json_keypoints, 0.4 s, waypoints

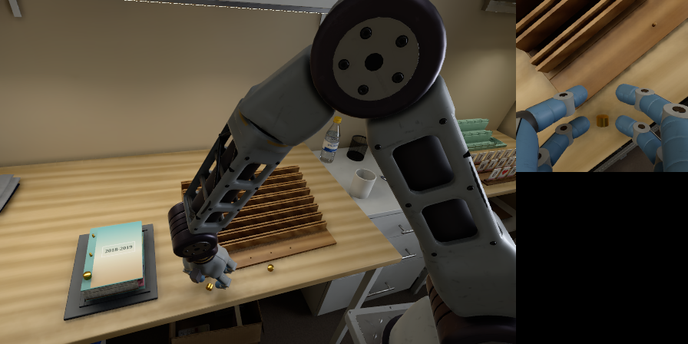R 672 -265 840, -15 -29 -94, -89 45 1, 27, tips 18 -22 146, 18 22 147, -18 22 146, -18 -21 147. Base. Camera 693 164 1458, -19 -79 -58, -98 16 10
{"arm": {"points": [690.3, -230.1, 953.1, 693.1, -275.8, 839.7, 650.7, -254.5, 840.0], "thumb": [18.3, -21.6, 146.3], "index": [18.4, 21.8, 146.7], "middle": [-18.4, 21.9, 146.4], "ring": [-18.4, -21.5, 146.6]}, "base": [0.0, 0.0, 0.000]}

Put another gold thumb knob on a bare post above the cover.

{"arm": {"points": [690.5, -229.7, 934.3, 687.6, -272.5, 821.0, 656.6, -256.9, 821.2], "thumb": [18.3, -15.5, 144.9], "index": [18.4, 11.3, 144.7], "middle": [-18.4, 12.9, 144.4], "ring": [-18.4, -12.4, 144.6]}, "base": [-0.3, 0.0, 0.000]}
